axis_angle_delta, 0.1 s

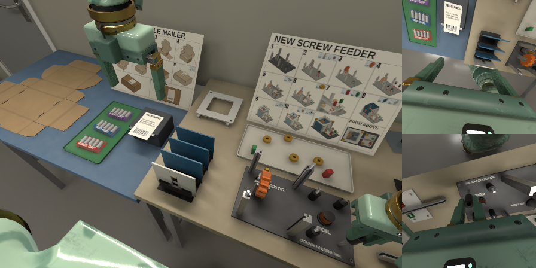R 351 -231 943, 0 0 -100, -1 100 0, 19. L 394 293 1134, 0 0 -100, 0 -100 0, 110. Base. Camera 132 31 1384, 59 26 -76, 39 -92 0

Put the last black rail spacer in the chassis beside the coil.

right position: 0.0 0.0 -0.7; gripper: 0.0
left position: 0.0 0.0 0.0
base: 0.0 0.0 0.0
